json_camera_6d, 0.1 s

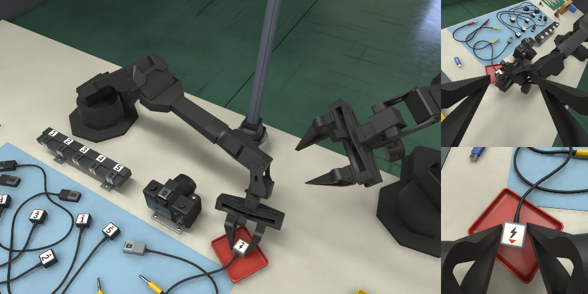R 46 226 793, -20 94 27, -93 -27 25, 33. L 156 30 624, -69 44 58, -16 -86 48, 66. Camera 1623, -1 -66 -75
{"right": {"position": [0.046, 0.226, 0.793], "rotation": [-0.305, 0.205, -0.930, -0.931, -0.268, 0.246], "gripper": 0.033}, "left": {"position": [0.156, 0.030, 0.624], "rotation": [-0.711, -0.237, -0.662, -0.158, -0.864, 0.478], "gripper": 0.066}}

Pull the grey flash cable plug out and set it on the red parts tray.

{"right": {"position": [0.047, 0.227, 0.795], "rotation": [-0.307, 0.210, -0.928, -0.932, -0.263, 0.249], "gripper": 0.050}, "left": {"position": [0.156, 0.030, 0.624], "rotation": [-0.711, -0.238, -0.662, -0.157, -0.864, 0.479], "gripper": 0.066}}
